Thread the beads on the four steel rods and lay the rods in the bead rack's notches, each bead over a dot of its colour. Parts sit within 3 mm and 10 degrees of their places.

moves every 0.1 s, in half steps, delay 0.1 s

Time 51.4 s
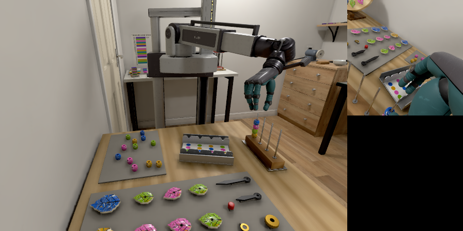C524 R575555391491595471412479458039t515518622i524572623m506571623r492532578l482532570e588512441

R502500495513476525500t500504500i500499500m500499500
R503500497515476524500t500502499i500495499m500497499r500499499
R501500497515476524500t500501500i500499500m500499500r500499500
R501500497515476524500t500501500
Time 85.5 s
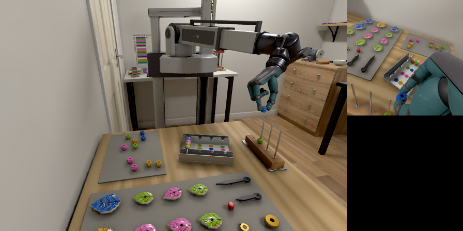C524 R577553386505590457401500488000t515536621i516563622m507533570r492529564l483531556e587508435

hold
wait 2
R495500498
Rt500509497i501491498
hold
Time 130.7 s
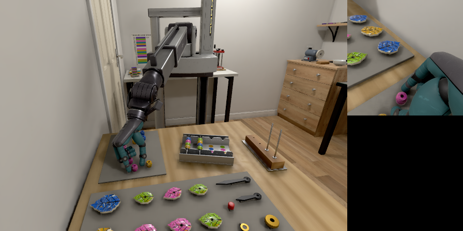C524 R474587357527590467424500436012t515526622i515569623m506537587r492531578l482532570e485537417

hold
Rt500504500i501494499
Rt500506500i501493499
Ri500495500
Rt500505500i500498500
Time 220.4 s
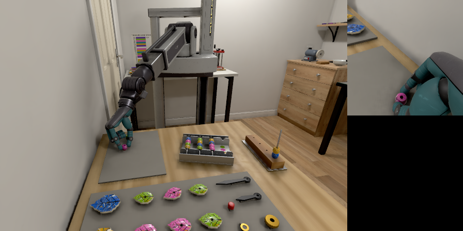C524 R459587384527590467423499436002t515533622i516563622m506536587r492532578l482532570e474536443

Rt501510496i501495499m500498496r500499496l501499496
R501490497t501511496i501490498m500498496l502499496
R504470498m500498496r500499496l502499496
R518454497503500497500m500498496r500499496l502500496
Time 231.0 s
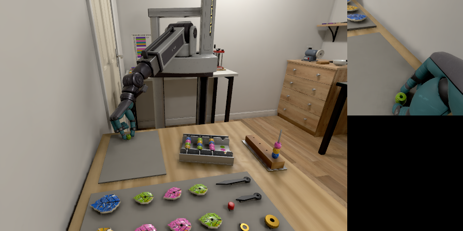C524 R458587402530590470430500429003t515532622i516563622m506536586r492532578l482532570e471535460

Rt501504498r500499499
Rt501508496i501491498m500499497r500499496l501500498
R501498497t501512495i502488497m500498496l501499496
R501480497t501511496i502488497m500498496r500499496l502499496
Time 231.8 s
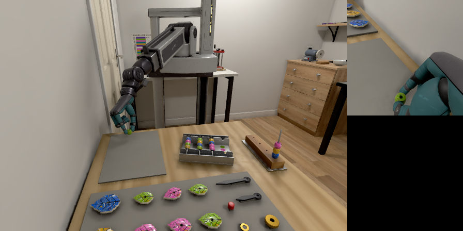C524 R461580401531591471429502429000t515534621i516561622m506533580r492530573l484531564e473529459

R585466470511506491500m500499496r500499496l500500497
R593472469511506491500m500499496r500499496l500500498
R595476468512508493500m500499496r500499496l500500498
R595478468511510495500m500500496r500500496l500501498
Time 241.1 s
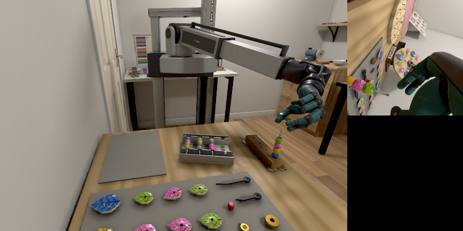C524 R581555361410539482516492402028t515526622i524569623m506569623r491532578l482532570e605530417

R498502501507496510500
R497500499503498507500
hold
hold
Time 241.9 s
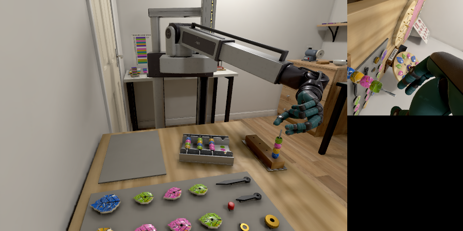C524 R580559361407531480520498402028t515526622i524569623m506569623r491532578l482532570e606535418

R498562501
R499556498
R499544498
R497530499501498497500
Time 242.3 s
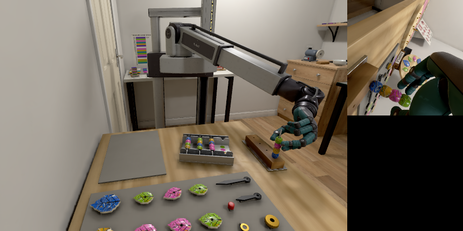C524 R581572361407531480520498402028t515526622i524569623m506569623r491532578l482532570e606547418

R497516499
hold
hold
hold
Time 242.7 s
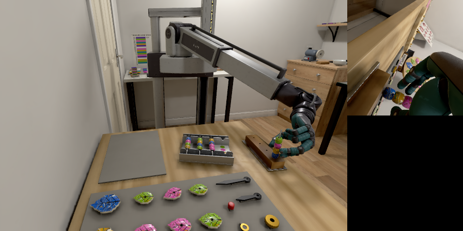C524 R581577361407532479521499402028t515526622i524569623m506569623r491532578l482532570e606550418

Rt500504500i500494500m500497500
Rt500507500i500493499m500493500
Rt500510500i500492499m500490500
Rt500505500i500495499m500495500
Ri500499500m500495500
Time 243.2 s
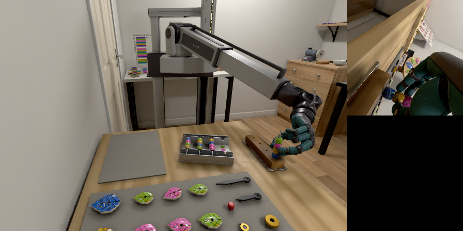C524 R581576361407532479521499402014t515533622i524562623m506561623r491532578l482532570e606550418

Rt500504498m500499499
Rt501509496i499498499m500497498r500499496l501499497
Rt501511496i499496499m500497498l502499496
Ri499494499m500495498r500499496
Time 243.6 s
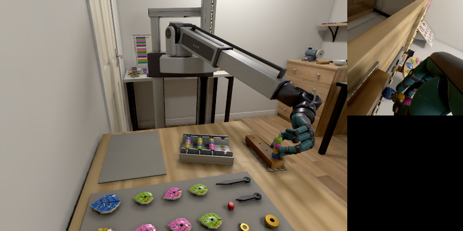C524 R581576361407532479521499402013t515534622i524562623m506561623r491531577l482532569e606550418

Rr500499496l502500496
R498494501r500499496l501499496
R497486499r500499496l501499496
R497480499r500499496l501499496
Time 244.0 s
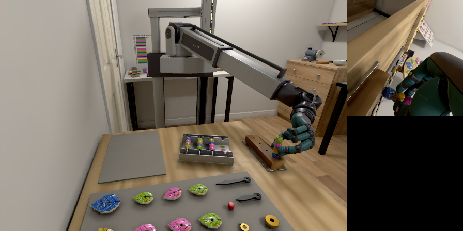C524 R581576361407532479521499402011t515534621i524562623m507560623r492530573l483531564e606550418

R497480499r500499496
R499486498r500499496l500500498
R499492498r500499496l500501498
hold
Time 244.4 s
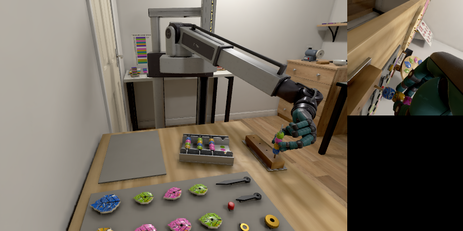C524 R581572361407532479521499402011t515534621i524561623m507560622r492529569l484530559e606546418

Rr500500496l500501499
hold
R497490499500502500500
R498472501499502498500
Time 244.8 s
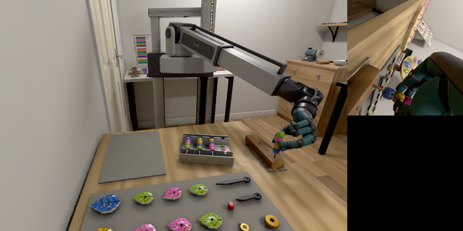C524 R581572361407532479521499402011t515534621i524561623m507560622r492528565l483531557e606546418

R494464502496506491500
R486470504490510482500
R482478503487514475500
R480486504486516473500
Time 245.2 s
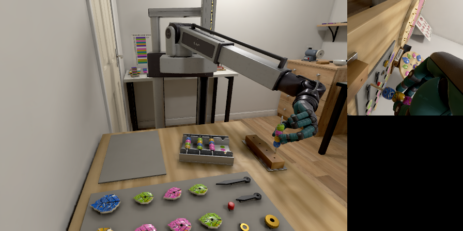C524 R579566361409537482517494402011t515534621i524561623m507560622r492528565l483531557e605540418

R481492506486518473500
R479492507486518473500
R478494505486518473500
R478496505486520473500
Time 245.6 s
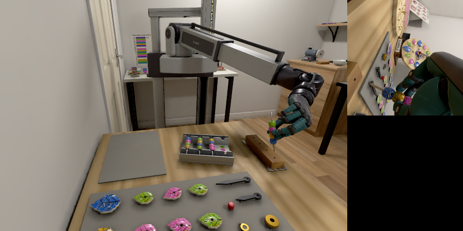C524 R576564363417554489501481402011t515534621i524561623m507560622r492528565l483531557e601534417

R479498507486520473500
R479498507484520474500
R479498507484520474500
R478498505485520476500
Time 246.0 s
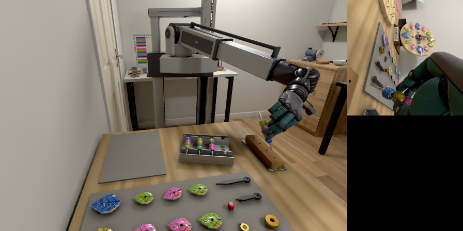C524 R572564365428569493482472406011t515534621i524561623m507560622r492528565l483531557e597530417

R478500505485522476500
R479500507485522476500
R477500508486522478500
R477500508486522478500
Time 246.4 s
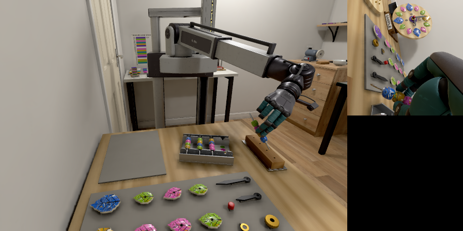C524 R568565366442581495461467414011t515534621i524561623m507560622r492528565l483531557e592527416

R477500508486522478500
R477500508486524478500
R477502508486524478500t502509497r500501498l501500500
R477502508486524478500
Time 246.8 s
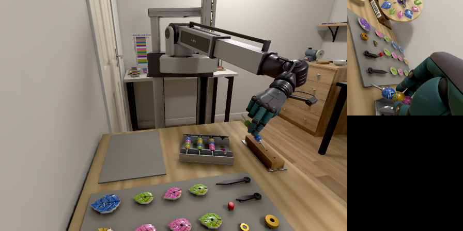C524 R564565368456589494442466426011t515534621i524561623m507560622r492528565l483531557e587525416

R477502508485526480500
R477502508485526480500
R477502508487526480500
R478502509487526480500
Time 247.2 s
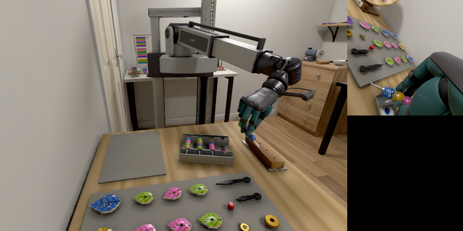C524 R559566370469595491424469443011t516534622i524561623m507560622r492529564l483531556e582523416

R478504509486526482500
R475504508486526482500
R475506508486528482500
R478506509487528484500
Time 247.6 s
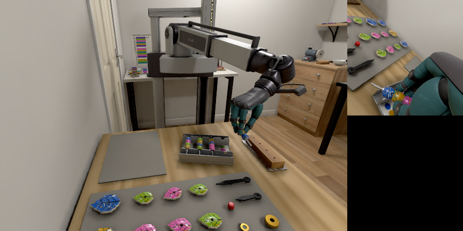C524 R555567372481597485410477462011t516534622i524561623m507560622r492529564l483531556e577522416

R478508509488528483500
R478510509488528483500
R480510509489526485500
R482510508491522489500
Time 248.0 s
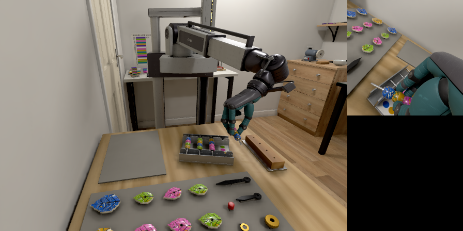C524 R551569374490597478402486485011t516534622i524561623m507560622r492529564l483531556e572522416

R483510507492522491500
R483512507492522491500
R483516507492520491500
R485518506492518491500
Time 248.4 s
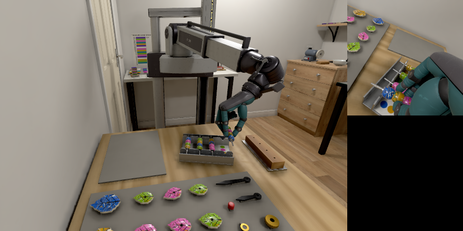C524 R548572376494596472400494503011t516534622i524561623m507560622r492529564l483531556e569523415

R488520503494514492500t500508498
R492522501498510494500
R494516502
R496506502500502500500
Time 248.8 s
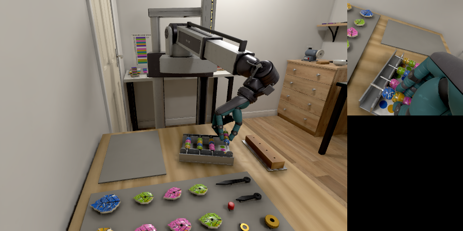C524 R545576377496595468401500514012t515533622i524561623m507560622r492529564l483531556e566526415

Rt501510497i499496499m499497499
hold
hold
R497510499502498499500
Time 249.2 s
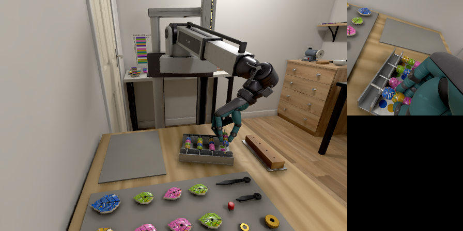C524 R545577377496595468401500515012t515534622i523561623m506560623r492529564l483531556e566526415

R497520497504496498500
R497522497502496499500
R497518499
R498514501500498500500
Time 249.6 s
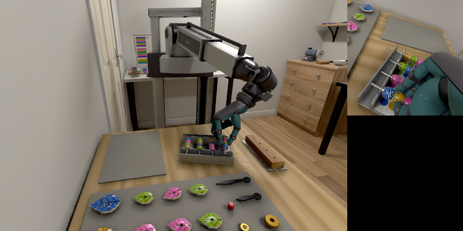C524 R545580377497595470401500513011t515534622i523561623m506560622r492529564l483531556e566529415

R497512499
R497508499
hold
hold
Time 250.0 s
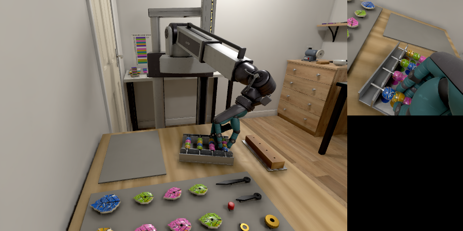C524 R545583377497595469401500512011t515534622i523561623m506560623r492529564l483531556e566531415

hold
Rt501506498i500497499m500498499
Rt500502500i500499500m500499500r500500499
Rt500499500i500501500m500501500r500500499
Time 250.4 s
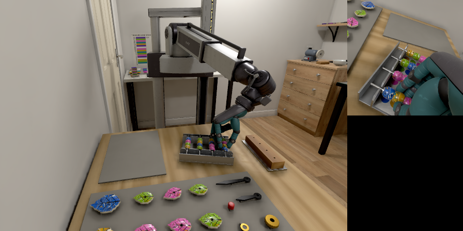C524 R545583377497595469401500512012t515534622i524561623m506560623r492529564l483531556e566531415

Rr499500500
Rt500499499i500501500r499500500
Rt500499500i500501500m500501500r500500499
Rt500497500i500503500m500504500r500500499
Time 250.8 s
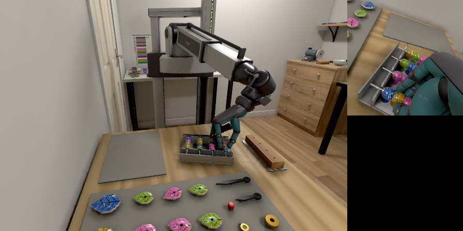C524 R545583377497595469401500512015t514532622i524563623m506561623r492529564l483531556e566531415

Rt501496500i500505500m500505500r500500503l500500502
Ri500504500m500504500r500499506l500500508
Rr499501509l500500506
Rl499501509
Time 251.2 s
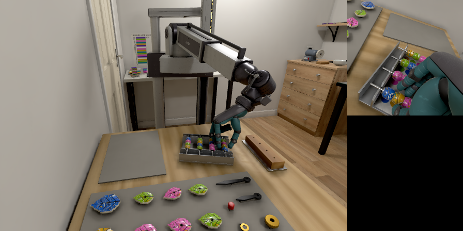C524 R545583377497595469401500512023t515529622i524567623m506566623r492528568l483531559e566531415

hold
R497496499r500501503
R497484499r500501503l500501502
R500470500l500501502
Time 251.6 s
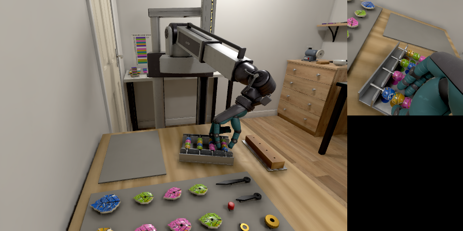C524 R545583377497595469401500512024t515528622i524568623m506567623r492530575l482531567e566531415

R506462499r500501502l500501502
R514460496l500500502
R522462495
R526468495
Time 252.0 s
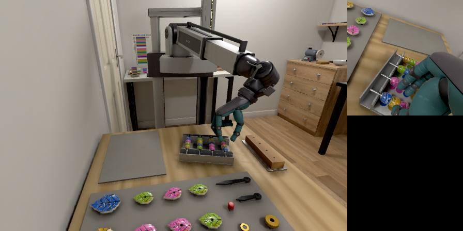C524 R547575377497595469401500512024t515528622i524568623m506567623r492531578l482532570e567524415

R524474494
R516482497
R508492499
hold
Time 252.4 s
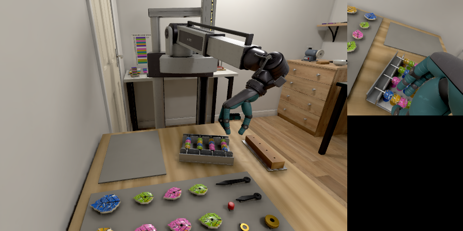C524 R552569376497595469401500512024t515528622i524568623m506567623r492531578l481532570e572519414

hold
R497498499m500501500
R503482503t500496500i500503500m500504500
R509464507t500493500i500507500m500507500
R516446513t500490500i500510500m500510500
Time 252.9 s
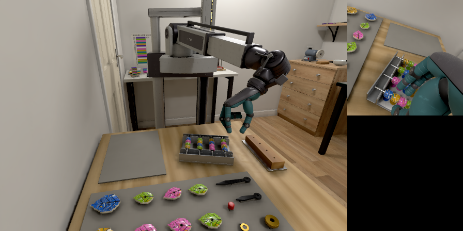C524 R553567376497595469401500512026t515527622i524568623m506568623r492531578l481532570e572518415

R522436515t500489500i500511500m500511500
R521436513t500489500i500511500m500511500
R517444510t500489500i500511500m500511500
R512458508t500489500i500510499m500511500
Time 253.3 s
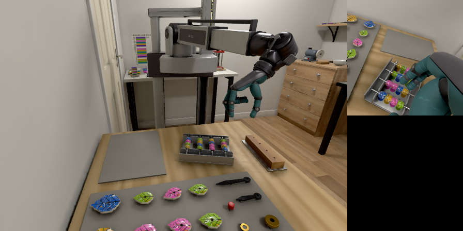C524 R557554379497595469401500512052t515515622i524581623m506581623r492531578l481532570e576507417

R507472506t500488500i500510499m500511500
R503486503t500488500i500510498m500511500
Rt500489500i500510498m500511500
Rt500490500i500509498m500510500
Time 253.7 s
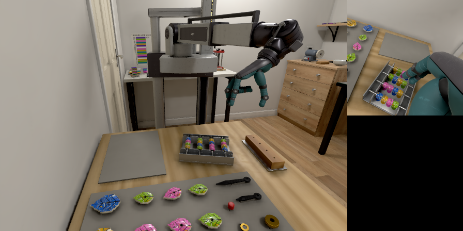C524 R560548381497595469401500512080t515500622i524595622m506595623r492531578l481532570e578501419

hold
hold
hold
hold
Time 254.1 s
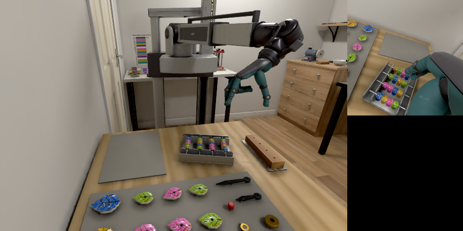C524 R560548381497595469401500512093t515490622i524603619m506605623r492531578l481532570e578501419

hold
hold
hold
hold
